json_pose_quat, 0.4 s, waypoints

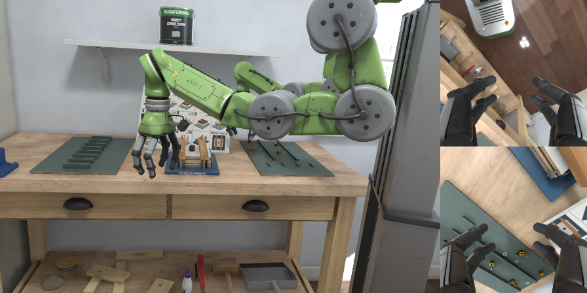R 394 -476 990, -3 -6 -100, 93 -36 0, 75, tips 18 -51 147, 18 40 143, -18 43 145, -18 -40 143. L 482 127 1024, 0 -1 -100, 25 97 -1, 60, tips 18 38 147, 18 -38 147, -18 -38 146, -18 38 146. Base. Camera 107 893 1323, 26 -93 -27, -96 -28 6
{"right": {"position": [0.394, -0.476, 0.990], "rotation": [0.019, 0.824, 0.565, -0.029], "gripper": 0.075, "thumb": [0.018, -0.051, 0.147], "index": [0.018, 0.040, 0.143], "middle": [-0.018, 0.043, 0.145], "ring": [-0.018, -0.040, 0.143]}, "left": {"position": [0.482, 0.127, 1.024], "rotation": [0.001, 0.125, 0.992, -0.004], "gripper": 0.060, "thumb": [0.018, 0.038, 0.147], "index": [0.018, -0.038, 0.147], "middle": [-0.018, -0.038, 0.146], "ring": [-0.018, 0.038, 0.146]}, "base": [0.000, 0.000, 0.000]}

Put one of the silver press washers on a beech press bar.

{"right": {"position": [0.309, -0.546, 0.981], "rotation": [0.043, 0.828, 0.556, -0.062], "gripper": 0.045, "thumb": [0.018, -0.036, 0.136], "index": [0.018, 0.022, 0.131], "middle": [-0.018, 0.024, 0.131], "ring": [-0.018, -0.022, 0.131]}, "left": {"position": [0.482, 0.126, 1.024], "rotation": [0.002, 0.125, 0.992, -0.003], "index": [0.018, -0.038, 0.146]}}
